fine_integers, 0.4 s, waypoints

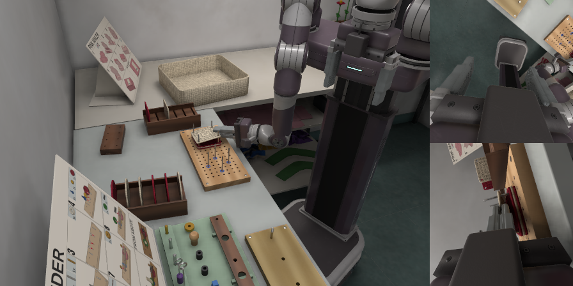R 347 -273 55, 44 -89 -15, -6 14 -99, 4. L 429 198 419, 0 0 -100, 0 -100 0, 94. Base. Camera 1049 457 718, -56 -59 -58, -73 68 1
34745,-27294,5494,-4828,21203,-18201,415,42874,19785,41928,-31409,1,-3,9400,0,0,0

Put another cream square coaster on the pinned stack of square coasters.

34705,-27300,5527,-4832,21220,-18211,1515,42876,19802,41924,-31405,1,-18,9400,-70,4,9
